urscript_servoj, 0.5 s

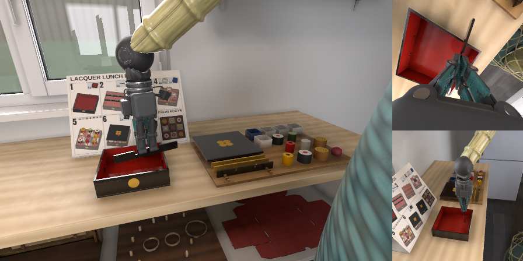R joints 140 -15 52 92 -29 -56 137, 579 310 109, -1 -1 -100, -93 -36 1, 3. Torso joints 527. Base. Camera 29 233 356, 93 -10 -36, -11 -99 -3
servoj([2.4413, -0.2576, 0.9157, 1.6075, -0.4988, -0.9709, 2.3849])
rq_move(248)
set_torso([0.527])
set_base([0.000, 0.000, 0.0000])

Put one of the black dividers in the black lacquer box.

servoj([2.3218, -0.2883, 0.9907, 1.4935, -0.6214, -1.0364, 2.4178])
rq_move(254)
set_base([0.000, 0.000, -0.0001])
